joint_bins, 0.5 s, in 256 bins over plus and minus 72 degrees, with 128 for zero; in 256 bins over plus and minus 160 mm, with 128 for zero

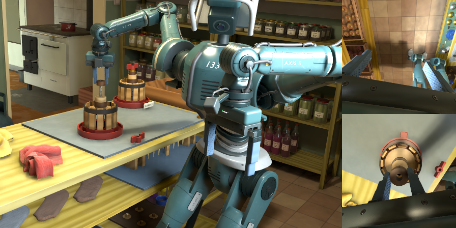R joints 44 134 -55 122 -73 80 125, 180 -539 1038, -11 -13 -98, -77 64 0, 35. L joints -20 117 26 96 115 -91 17, 410 430 1100, 0 0 -100, 0 -100 0, 110. Torso joints 388. Base. Camera 1024 998 1446, -60 -75 -29, -79 61 6

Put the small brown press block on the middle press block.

127 127 125 129 125 125 130 0 128 128 128 128 128 128 128 255 128 128 128 128
